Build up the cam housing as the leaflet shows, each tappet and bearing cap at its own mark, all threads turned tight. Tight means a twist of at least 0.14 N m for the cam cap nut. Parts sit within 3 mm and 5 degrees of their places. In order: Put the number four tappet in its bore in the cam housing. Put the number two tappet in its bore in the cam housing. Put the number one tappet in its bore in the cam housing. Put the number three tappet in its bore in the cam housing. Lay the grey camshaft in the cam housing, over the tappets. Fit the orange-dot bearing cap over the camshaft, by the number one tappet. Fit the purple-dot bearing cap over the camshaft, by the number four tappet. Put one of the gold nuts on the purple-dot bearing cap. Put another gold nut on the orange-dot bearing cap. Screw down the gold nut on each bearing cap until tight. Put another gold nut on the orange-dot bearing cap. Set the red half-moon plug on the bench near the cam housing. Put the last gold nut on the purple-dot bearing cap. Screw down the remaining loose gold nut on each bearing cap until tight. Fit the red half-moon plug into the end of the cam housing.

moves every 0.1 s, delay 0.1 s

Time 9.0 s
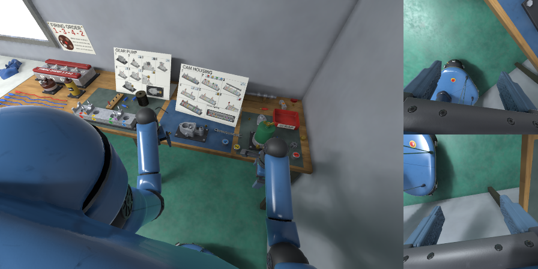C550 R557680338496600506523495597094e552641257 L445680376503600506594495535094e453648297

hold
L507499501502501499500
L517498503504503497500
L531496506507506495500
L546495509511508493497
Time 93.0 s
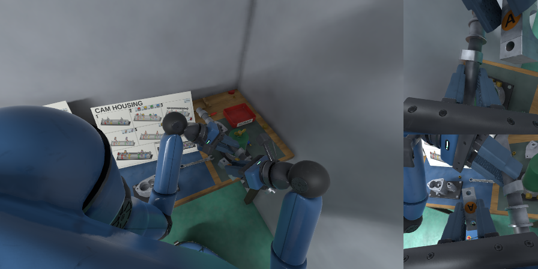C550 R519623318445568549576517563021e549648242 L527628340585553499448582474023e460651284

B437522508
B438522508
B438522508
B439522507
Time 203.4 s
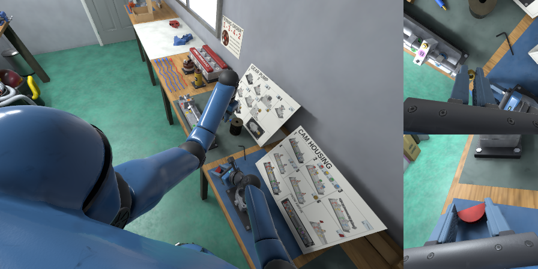C550 R516705359448561559575500566046e548646248 L525655400504600507573502432013e488623329

hold
hold
hold
hold
R500490499
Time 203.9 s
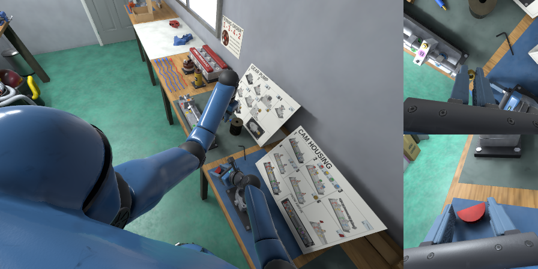C550 R516705359448561559575500566055e547646247 L525655400504600507573502432013e488623329

R501480499501499499500
R507472498504496495500
R515466496507492489497
R527462491511487482500
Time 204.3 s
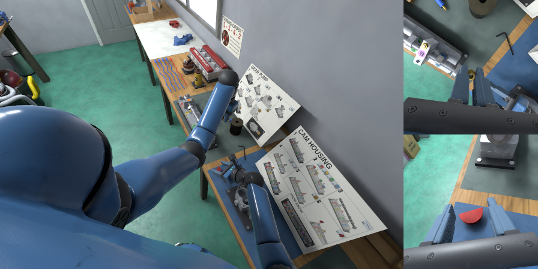C550 R519694358450563559570489571055e548647243 L525655400504600507573502432013e488623329

R538459487514484476500
R544459484515484472497
R547461483513485471496
R550464483511487471500
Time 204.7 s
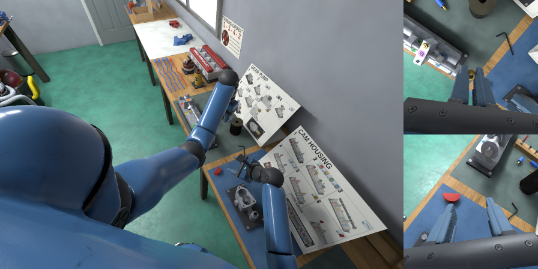C550 R538676351462568562540451578048e551649236 L525655400504600507573502432013e488623329

R551466482509488471497
R552466481507489471500
R553467480505491471500
R553469479504492472500
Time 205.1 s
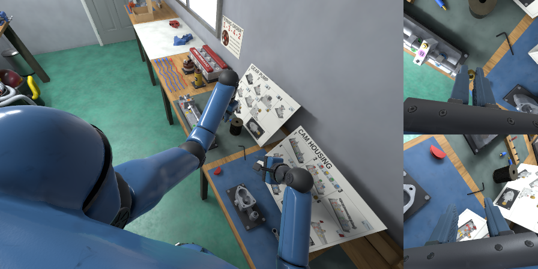C550 R561660342483574566501433575045e553650233 L525655400504600507573502432013e488623329

R553469477502493472496
R554470476499494472500
R554471475498495473497
R555472474496495474500
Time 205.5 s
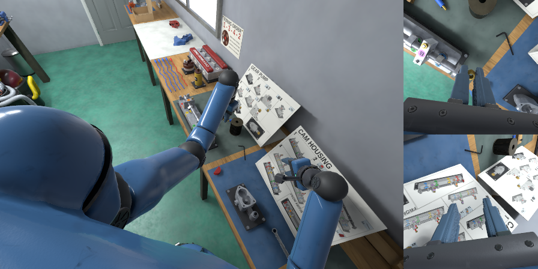C550 R584647331508575565467440573038e555650232 L525655400504600507573502432013e488623329

R555474472494496475500
R556477470492497476500
R556480469489498477496
R556483467487498478500
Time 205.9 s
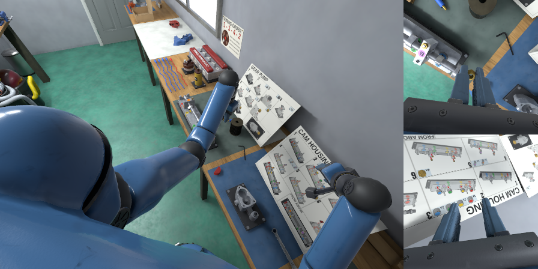C550 R609637317532576557445466576034e561649235 L525655400504600507573502432013e488623329

R556487465485499480497
R556492463483499483500
R555497461481499485500
R554503459478498488500
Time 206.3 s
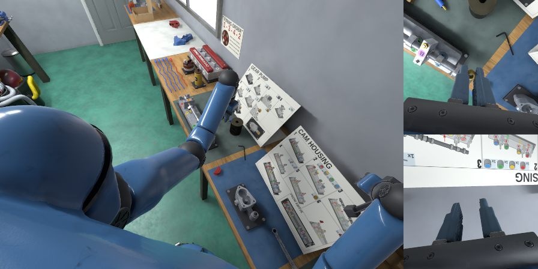C550 R633633300551577539439501579031e568647237 L525655400504600507573502432013e488623329

R552507458476497491500
R550513457475497494500
R548517456474496496497
R544521455472494499500
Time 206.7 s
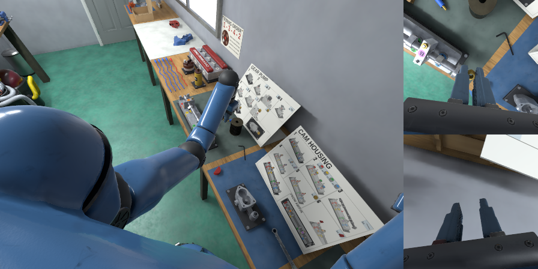C550 R654638281557581512436535569031e575645237 L525655400504600507573502432013e488623329

R542524454472493501500
R539527454472491504500
R536529454471489506500
R534532454471487507500
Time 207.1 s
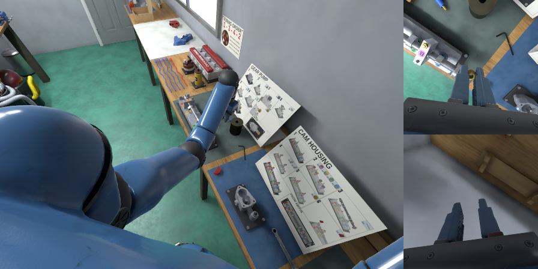C550 R671650260553583484426554539028e582643235 L525655400504600507573502432013e488623329

R531534453472486509500
R529535453472485511500
R527536454472483513500
R526538454473480515500
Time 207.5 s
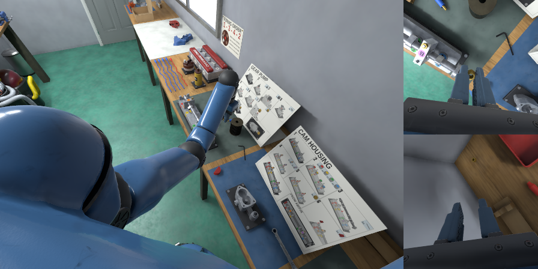C550 R684665239545580460412548498028e588641232 L525655400504600507573502432013e488623329

R525539455474478516500
R523541458475476517500
R522542461476475517500
R518539468481478514500
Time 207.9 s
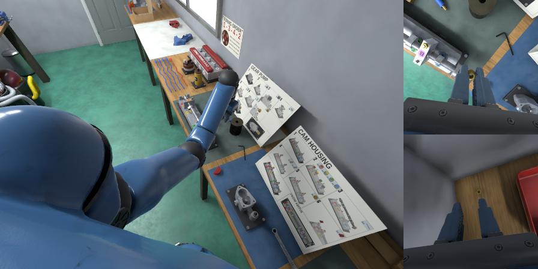C550 R694682220542573446413516454028e593639228 L525655400504600507573502432013e488623329

R512535476487483511500
R508527485493491507500
R505519492
R502509498500499500500
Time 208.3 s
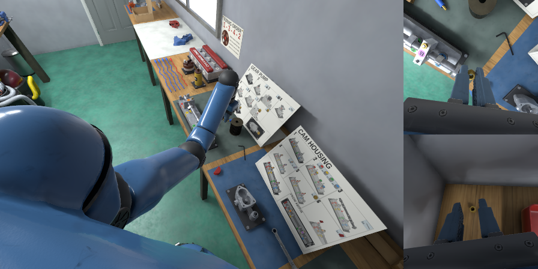C550 R698695213542571443420499440028e598636227 L525655400504600507573502432013e488623329

R500503500
hold
hold
R500503498501498500500
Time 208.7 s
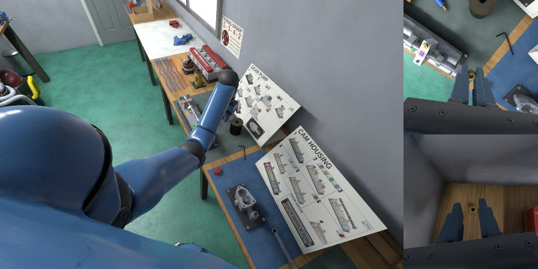C550 R698695213542571443420500440028e598636227 L525655400504600507573502432013e488623329

R501507497501496500494
R503511496500494500500
R504513496500493500493
R503515496500495500500
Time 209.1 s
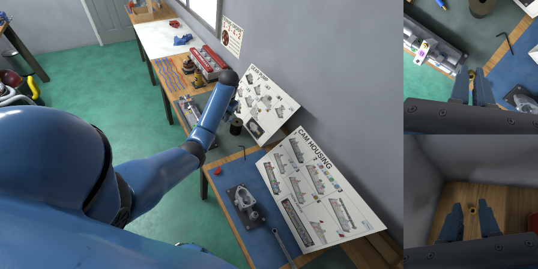C550 R699700211547571447425500433022e597637225 L525655400504600507573502432013e488623329

R503515496501497499500
R504512496
R503508497
R501504498
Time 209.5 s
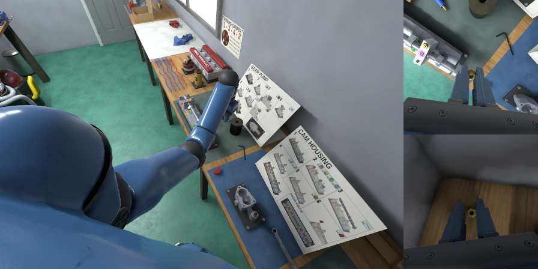C550 R701705209549571449427501432021e599636224 L525655400504600507573502432013e488623329

R500502499500500500479
hold
hold
hold
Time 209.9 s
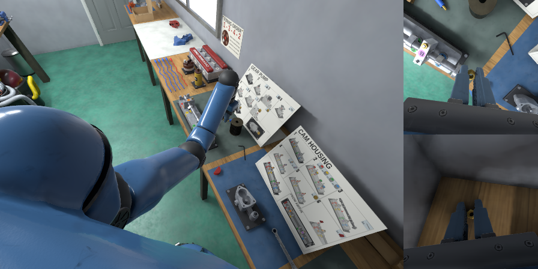C550 R701706209549571449427501432013e599636224 L525655400504600507573502432013e488623329

hold
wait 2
R500493500
R499486501
R498476502499500501500
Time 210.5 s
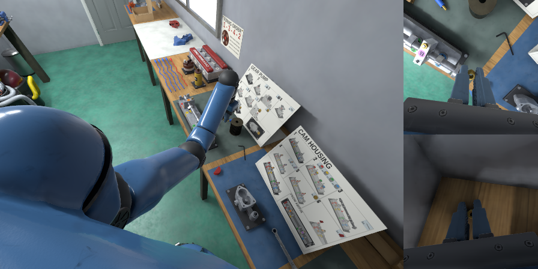C550 R701704209549571449427501432012e598637224 L525655400504600507573502432013e487623329

R496467505498500501500
R492460512498501502500
R486458519497501504500
R483459526498500504500
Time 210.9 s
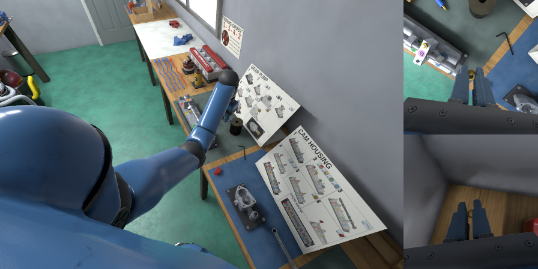C550 R698689214547571447427497432012e593639226 L525655400504600507573502432013e488623329

R481462529500499504500
R480464532501497504500
R479466533502496503500
R478468534503494503500
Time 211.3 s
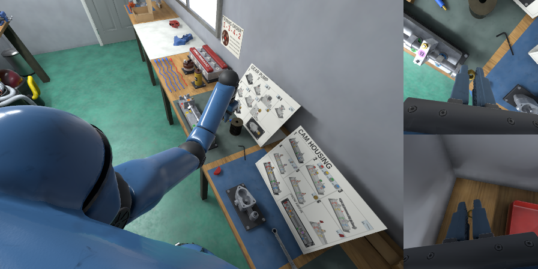C550 R690672227544574449430494429012e589641230 L525655400504600507573502432013e488623329

R477469536503492502500
R477469537503490500500
R476470537503489499500
R475472537503487498500
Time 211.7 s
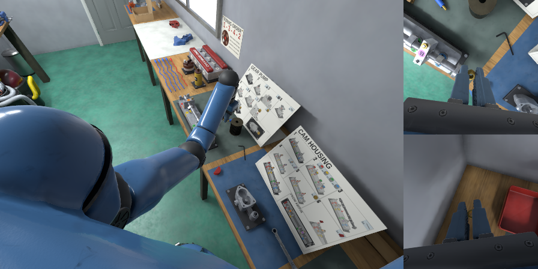C550 R680658243550577459440496420012e584643233 L525655400504600507573502432013e488623329

R475473538503486496500
R475474538503484495500
R475475537503484495500
R474478535503484494500
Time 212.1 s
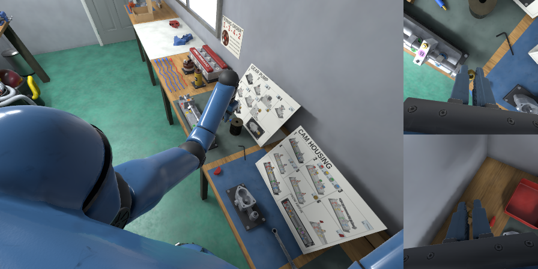C550 R669646260562574475460503408012e576645235 L525655400504600507573502432013e488623329

R474480535502483494500
R474482534502483494500
R473483534502484493500
R471485533502484493500
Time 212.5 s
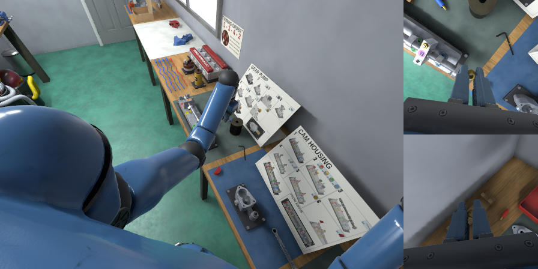C550 R657637276573568495485509402012e568647235 L525655400504600507573502432013e488623329

R469486533501483494500
R467489533501483495500
R465492533501483495500
R462495532500483496500
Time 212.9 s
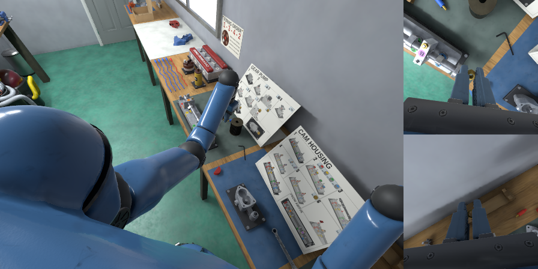C550 R643632291577561515511511401012e561649233 L525655400504600507573502432013e488623329

R460498532499482497500
R458501531499482498500
R457505530499482498500
R455508529498483499500
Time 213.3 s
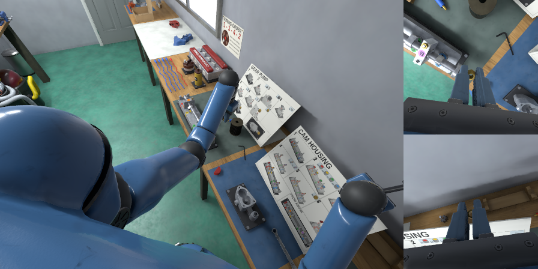C550 R625631305574558535538508408012e555650230 L525655400504600507573502432013e488623329

R454511528497483500500
R454513526497483501500
R454515525497483501500
R454517524496483501500
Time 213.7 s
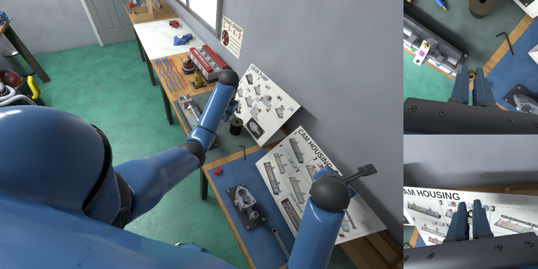C550 R604637318563560550560504420012e551651227 L525655400504600507573502432013e488623329

R453517523496483501500
R453517522496484502500
R453518522496484502500
R453519521497484501500
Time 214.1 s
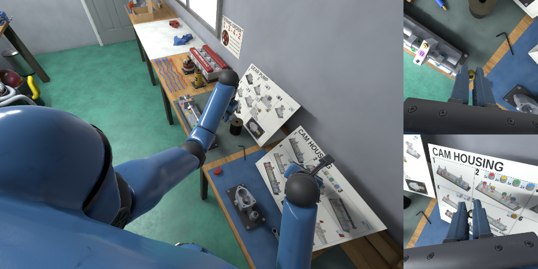C550 R583644328548564560578501438012e549651227 L525655400504600507573502432013e488623329

R453519520497485501500
R453518519496485502500
R455517518497486502500
R460516516498488502500
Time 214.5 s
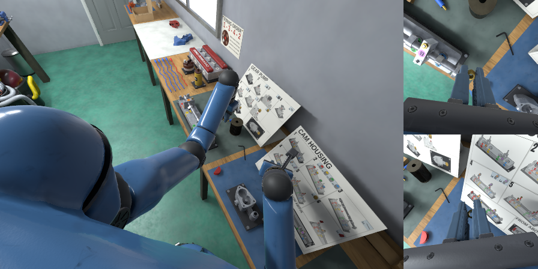C550 R562653338532568566590499457012e547651229 L525655400504600507573502432013e488623329

R467514512498490502500
R476509509498492501500
R484505506499495501500
R493503502
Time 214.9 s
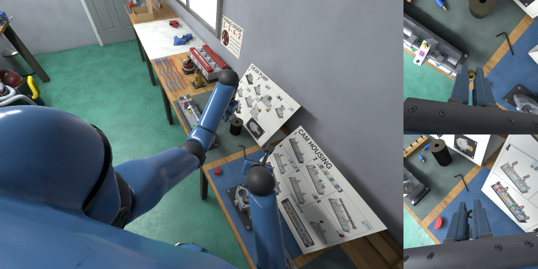C550 R549658343521571568595500470012e546650231 L525655400504600507573502432013e488623329

R499501500
hold
hold
B500501500
B501505499
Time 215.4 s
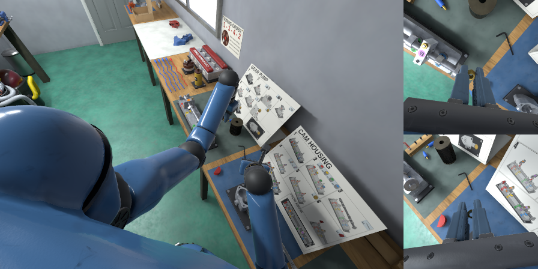C550 R548659343520571568596501471012e546650231 L525655400504600507573502432013e487623329

B502512498
B504521496
B505530494
B506537492
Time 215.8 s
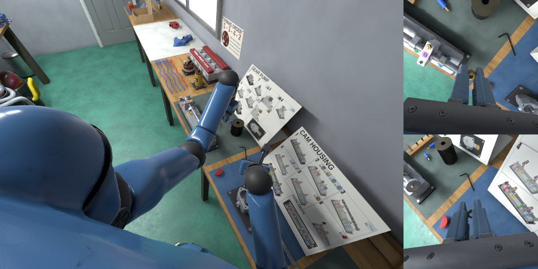C550 R548658344520570568596501471012e543650234 L525655401503600508573503432013e485623332

B507544491
B509550490
R499500500 B510555489
B510558489
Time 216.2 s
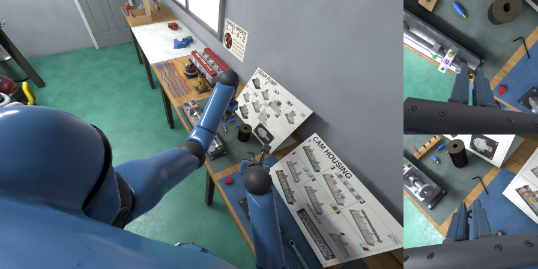C550 R548658343520571568596501471012e543650234 L525655400504600508573502432013e485623332

B511561488
B511562487
B511563487
B511562488
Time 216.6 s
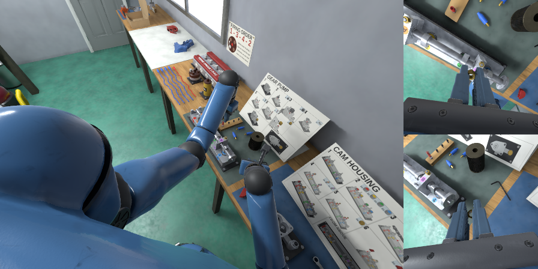C550 R548659343520571568596500471012e543650233 L525655400504600507573502432013e485623332

B511561488
B510557488
B509554489
B508548491
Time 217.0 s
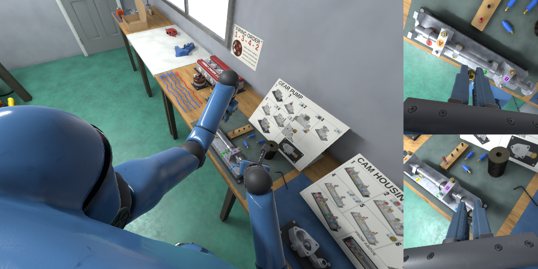C550 R548659343520571568596500471012e544650233 L526655400504600507573502432013e486623331

B507542492
B506535493
B505527494
B504519496
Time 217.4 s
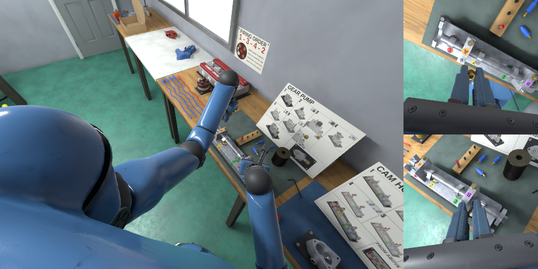C550 R549659343520571568596500471012e546650231 L526655400504600507573502432013e488623329

B502511498
hold
hold
R502502505501500500500 L499504496499500501500 B500500500
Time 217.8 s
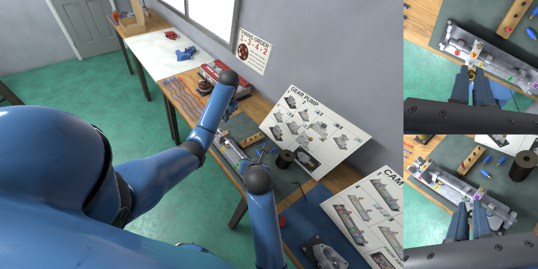C550 R548659343520571568596500471012e546650231 L525655400504600507573502432013e488623329

R502508514502499500500 L496512496498500501500
R501515523502499500500 L493525496497499502500
R501520526501499500500 L491534495495498502500
R501525519499499500500 L493537495496499502500
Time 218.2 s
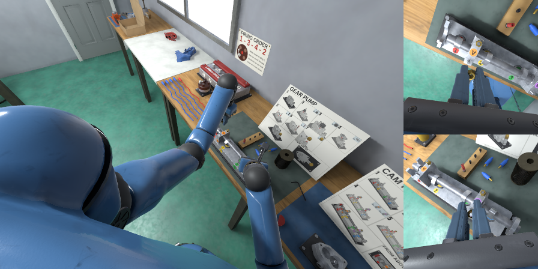C550 R549663351520569570596501472012e546649236 L523663398501600503574501433013e486625328

R501526509498500501500 L496533497498499501500
R501521501 L499524497
R500514498 L500515498
R500508498 L500507499
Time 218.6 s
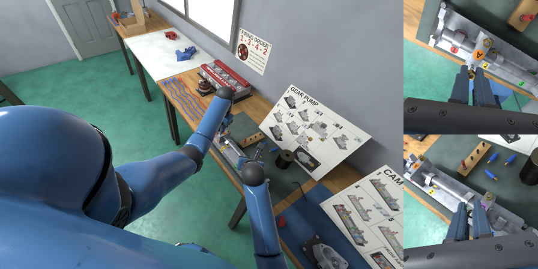C550 R549674354519571568596501472012e546649236 L522676397500600500575500434013e485627326

L500502500
hold
hold
hold
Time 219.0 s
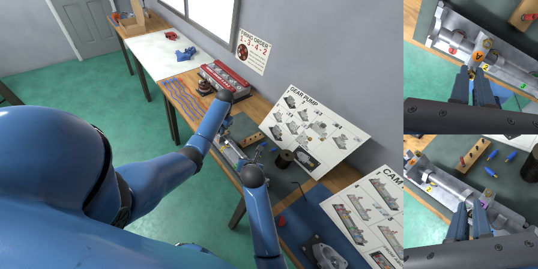C550 R550675354519571568596501472012e546649236 L522678397500600500575500434013e485627326

R500499500
hold
R499498500 L500499499
L500499499
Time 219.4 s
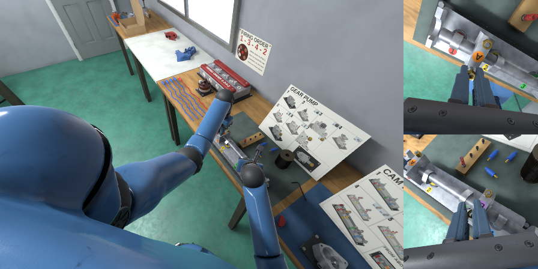C550 R549675354519571568596501472012e546649236 L522677397500600501575500434013e485627326

hold
hold
R501503499499500500500 L501502500
R501505498 L501504500499500500500
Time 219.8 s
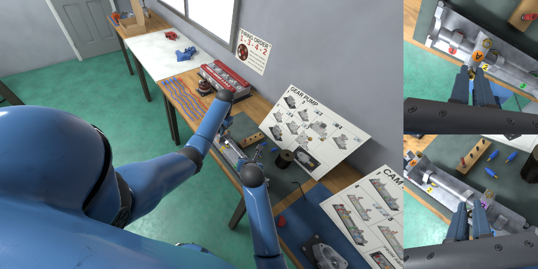C550 R549675354519571568596501472012e546649236 L522678397500600500575500434013e485627326

R501506499 L500504500
R500506500 L499504500
R500505500 L500505500
R500504500 L500505500
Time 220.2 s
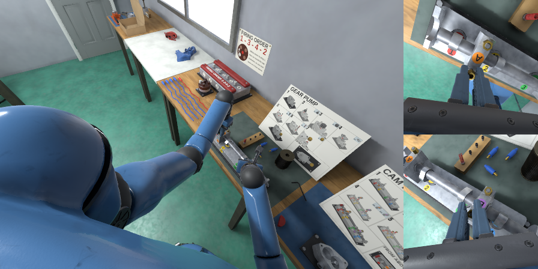C550 R550678354519571568596501472012e546649236 L522680397500600499575500434013e485627327

hold
hold
hold
R500501499500500499510
R501501499500500499508
